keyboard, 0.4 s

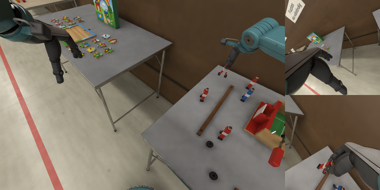R 416 387 506, 0 100 0, 53 0 85, 13, tips 15 31 124, 21 59 125, 4 59 125. L -214 237 305, 0 100 -3, -8 -3 -100, 96, tips 15 12 123, 21 -106 124, 4 -106 125. Base. Camera 555, 0 77 63, 100 0 0

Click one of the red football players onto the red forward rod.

R> d3 r13 q1 x13
